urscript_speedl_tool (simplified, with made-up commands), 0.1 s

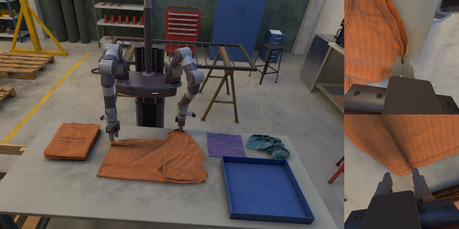R -344 1062 1180, -1 100 0, -34 0 -94, 43. L 118 1106 1345, 0 100 0, 5 0 100, 4. Base. Camera 1952, 3 58 81, 100 -5 0

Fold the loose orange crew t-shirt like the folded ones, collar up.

right: speedl(in_tool([-0.001, -0.011, 0.012, 0.00, 0.00, -0.09]), a=5)
right: rq_move(138)
left: speedl(in_tool([0.000, 0.000, 0.000, 0.00, 0.00, 0.00]), a=5)
left: rq_move(240)
set_base([0.000, 0.000, 0.00])
